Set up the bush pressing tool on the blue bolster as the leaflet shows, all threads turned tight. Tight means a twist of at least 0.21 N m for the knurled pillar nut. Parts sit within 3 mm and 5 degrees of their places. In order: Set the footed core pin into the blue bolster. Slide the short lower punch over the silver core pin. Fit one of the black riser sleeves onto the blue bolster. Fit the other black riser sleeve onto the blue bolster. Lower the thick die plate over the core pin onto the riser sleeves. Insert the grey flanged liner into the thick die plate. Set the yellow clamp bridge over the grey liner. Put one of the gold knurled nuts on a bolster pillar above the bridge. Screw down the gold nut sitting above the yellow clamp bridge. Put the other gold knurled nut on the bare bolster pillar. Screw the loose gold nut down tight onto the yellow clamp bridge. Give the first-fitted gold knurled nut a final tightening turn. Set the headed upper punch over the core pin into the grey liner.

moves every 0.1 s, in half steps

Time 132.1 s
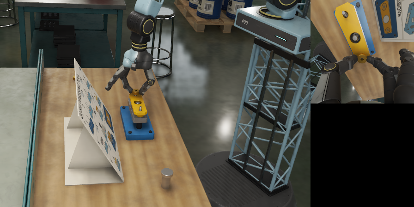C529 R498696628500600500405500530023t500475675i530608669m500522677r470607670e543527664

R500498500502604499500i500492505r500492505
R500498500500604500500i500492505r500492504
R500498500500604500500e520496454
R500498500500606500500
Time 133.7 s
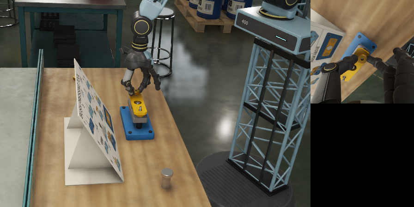C529 R498696628500600500572500570023t500475675i530596676m500522677r470595676e556527636

R500498500500492500500t500499500m500500501
R500498500500484500500m500501500
R501500502500464500500
R501500502500440500500t500499500m500500499
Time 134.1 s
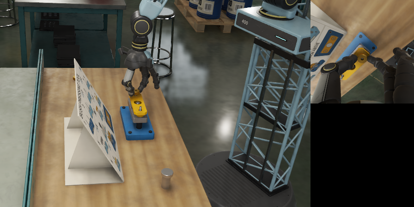C529 R498696628500600500565500576027t500473676i530596676m500524678r470595676e555527638

R500500500500418500500t500497499m500502499
R500500500500406500500
R500500500500400500500e476496552
R500500500500400500500t500499500i500514492m500502500r500514493
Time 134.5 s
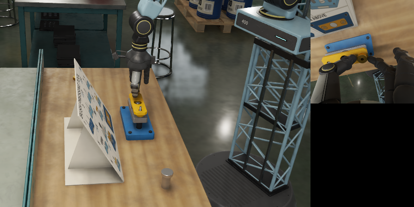C529 R498696628500600500501500600032t500471675i530596676m500526677r470595676e551526646

R498500501498400501500t500499501i500517490m500502501r500520489
R500500500497400499500t500499501i500516490r500522486
R501498502499400498500i500516489r500515489
R501498502500400500500i500513490m500501500r500511492
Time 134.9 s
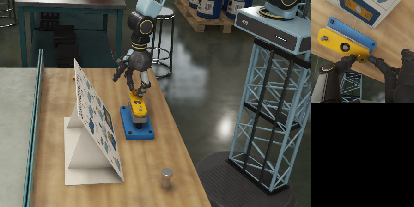C529 R498696628500600500434500575035t500470676i530615665m500528678r470618663e547526656

R500500500500400500500
R500502500500400500500i500503497r500504497e476508552
R498500501499400498500i500505496
R500500500499402498500
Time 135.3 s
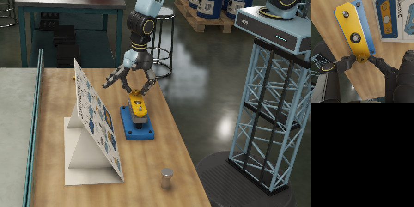C529 R498696628500600500401500511036t500470676i530621660m500529678r470625657e542527666

R500500500500402500500i500503497
R502500499500400500500
R501500502500400500500e479516557
R498500501499404498500
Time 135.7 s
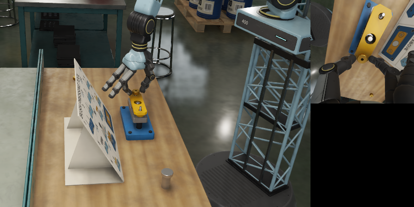C529 R498696628500600501419500441036t500470676i530624657m500529678r470625657e538530676

R498500501499426498500
R500500500500450500500
R502500499498470501500
R502500499498482501500
